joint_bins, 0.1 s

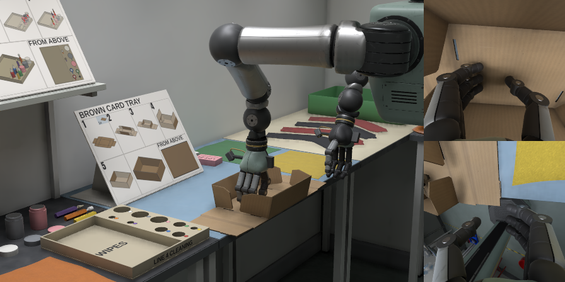R joints 88 78 -123 122 -40 4 -139, 359 -254 43, 3 49 -87, -6 -87 -49, 45, tips 0 -34 145, 23 28 146, 0 28 146, -23 29 146. L joints 92 10 -122 96 -60 -1 -100, 470 44 21, 0 3 -100, -8 -100 -3, 39, tips 0 29 145, 23 -28 147, 0 -28 146, -23 -28 147. Torso joints 766. Base. Camera -358 1613 646, 51 -82 -25, -85 -52 -1

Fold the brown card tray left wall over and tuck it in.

128 128 128 128 128 128 128 79 128 129 128 128 127 128 128 127 128 128 127 128 128 128 128 128 128 128 128 97 128 128 128 128 128 128 128 128 128 128 128 128 128 128 128 128
